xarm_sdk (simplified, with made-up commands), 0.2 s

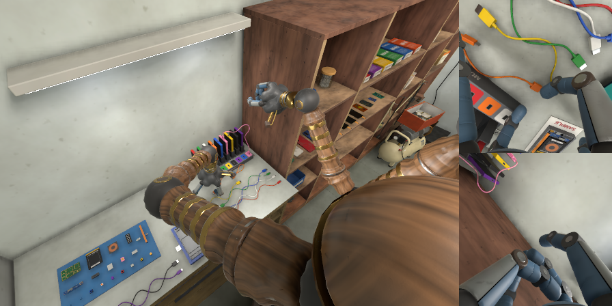R 750 -210 470, 91 0 -42, 42 0 91, 0, tips 0 33 116, 23 0 179, 1 -8 151, -23 0 179. L 720 82 34, 2 0 -100, -100 0 -2, 42, tips 0 25 163, 145 0 159, 0 -37 169, -145 0 158. Base. Camera 138 368 1020, 55 -38 -74, -59 -80 -3
right.set_servo_cartesian([750.0, -210.3, 469.6, 115.0, 0.0, 89.8])
right.set_gripper_position(0)
right.move_thumb(0.0, 32.9, 116.4)
right.move_index(22.6, 0.3, 179.1)
right.move_middle(0.8, -7.8, 151.5)
right.move_ring(-22.8, -0.4, 179.2)
left.set_servo_cartesian([719.8, 81.5, 34.5, -179.1, -0.3, -89.8])
left.set_gripper_position(184)
left.move_thumb(0.0, 24.5, 162.6)
left.move_index(144.7, 0.0, 158.9)
left.move_middle(-0.1, -37.4, 169.2)
left.move_ring(-145.3, 0.1, 157.9)
base.move(0.0, 0.0, 0.0)

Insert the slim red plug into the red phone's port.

right.set_servo_cartesian([750.4, -210.0, 469.3, 114.9, 0.0, 89.8])
right.move_thumb(0.0, 34.7, 121.7)
right.move_index(22.5, 0.3, 179.1)
right.move_middle(0.1, -20.3, 140.3)
right.move_ring(-22.7, -0.4, 179.3)
left.set_servo_cartesian([720.8, 81.6, 59.5, -180.2, -0.2, -89.9])
left.set_gripper_position(185)
left.move_thumb(0.0, 25.4, 162.8)
left.move_index(146.3, 0.0, 157.1)
left.move_middle(-0.1, -33.6, 167.0)
left.move_ring(-144.7, 0.1, 158.6)
base.move(0.3, 0.0, 0.0)
